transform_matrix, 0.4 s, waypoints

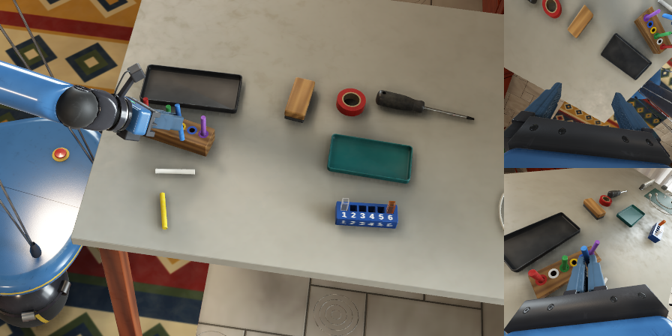R 524 -80 94, 61 53 -60, 79 -48 38, 9. L 600 215 271, 2 0 -100, -84 -54 -1, 94. Camera 913 -1014 1424, -13 54 -83, 96 29 4
right matrix: 0.086 0.790 0.607 0.524 0.701 -0.481 0.527 -0.080 0.708 0.380 -0.596 0.094; gripper: 0.009
left matrix: 0.539 -0.842 0.021 0.600 -0.842 -0.539 -0.005 0.215 0.015 -0.015 -1.000 0.271; gripper: 0.094

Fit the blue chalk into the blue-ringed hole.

right matrix: 0.320 0.735 0.598 0.540 0.392 -0.678 0.622 -0.060 0.862 0.035 -0.505 0.097; gripper: 0.007
left matrix: 0.539 -0.842 0.021 0.601 -0.842 -0.539 -0.005 0.215 0.015 -0.015 -1.000 0.270
